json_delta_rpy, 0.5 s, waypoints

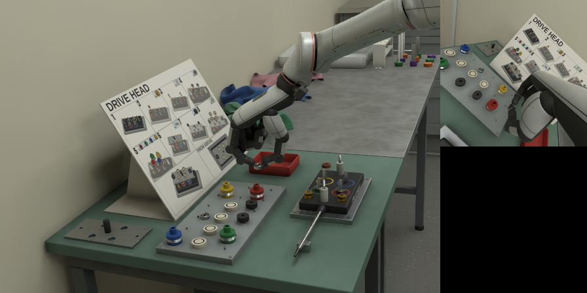R 560 -385 71, 0 -2 -100, 99 -13 0, 4, tips 24 46 155, 26 82 158, 9 62 95, -14 59 84, -31 58 76. Base. Camera 444 875 599, 15 -93 -35, -99 -12 -9

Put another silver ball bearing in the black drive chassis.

{"arm": {"position": {"x": -117.7, "y": 7.4, "z": 2.6}, "rotation": {"roll": 0.8, "pitch": 0.2, "yaw": 15.6}, "grip": 0.00, "thumb": {"thumb_x": 1.0, "thumb_y": 9.5, "thumb_z": -4.0}, "index": {"index_x": 1.3, "index_y": -8.5, "index_z": -4.5}, "middle": {"middle_x": 0.0, "middle_y": 1.9, "middle_z": -5.3}, "ring": {"ring_x": -0.8, "ring_y": 1.9, "ring_z": -3.7}, "little": {"little_x": 0.6, "little_y": 1.8, "little_z": -3.5}}, "base": {"forward": -0.1, "left": -0.1, "turn_left": 0.0}}
